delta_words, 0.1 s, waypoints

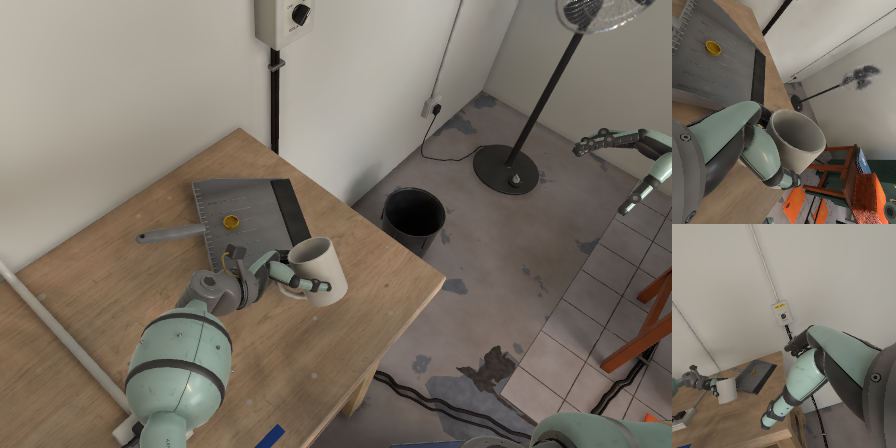R 474 551 527, -80 54 -26, -41 -18 89, 96, tips 15 -12 123, 21 106 124, 4 106 125, -13 107 122. L 46 756 447, 97 23 2, 14 -52 -84, 69, tips 14 -6 124, 21 -90 126, 4 -91 125, -12 -90 122. Camera 889, 8 80 59, 100 -10 0

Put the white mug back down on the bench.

R near 1 tipaway 0 L right 12 up 1 near 24 tipaway 6 cw 4 tipleft 4 close 14t502461493i498524498m501514498r501508500
